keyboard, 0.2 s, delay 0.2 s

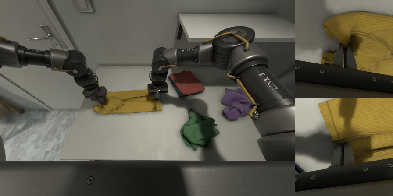R 58 559 399, 0 100 0, -99 0 -13, 4. L -283 551 363, 2 100 0, 100 -2 4, 4. Base. Head 0 54. Camera 573, 0 81 58, 100 0 0

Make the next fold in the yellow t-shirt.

R> r3 w10 q4 z2 L> d3 s11 q4 x3
